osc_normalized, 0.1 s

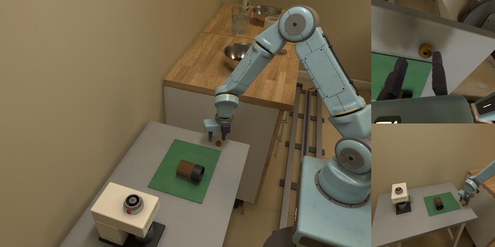R 492 -102 38, 0 0 -100, -89 -46 0, 42. Base. Camera 340 717 813, 27 -71 -65, -94 -35 0

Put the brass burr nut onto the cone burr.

[-0.002, 0.006, -0.027, 0.000, 0.000, 0.000, -0.17, 0.000, 0.000, 0.000]
